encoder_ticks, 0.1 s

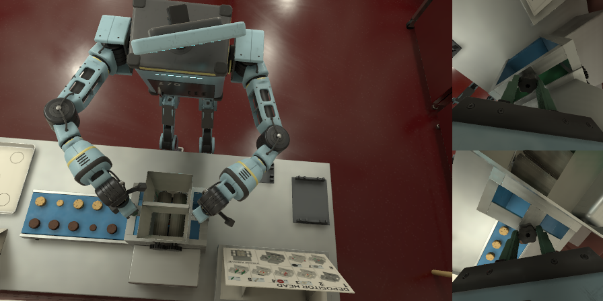R joints 115 24 -98 70 -79 80 -89, 598 -136 268, 0 12 -99, 72 69 9, 35. L joints 103 23 -77 68 -94 93 87, 597 135 267, -3 -13 -99, 68 -73 8, 35. Torso joints 457. Base. Camera 887 139 1506, -41 4 -91, -6 100 7
3357,2320,928,2846,1151,2962,1036,35,3221,2306,1174,2825,980,3106,3041,35,457,0,0,2048

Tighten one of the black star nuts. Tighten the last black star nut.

3363,2318,913,2844,1163,2953,1337,32,3221,2308,1171,2828,983,3098,2737,32,457,0,0,2048
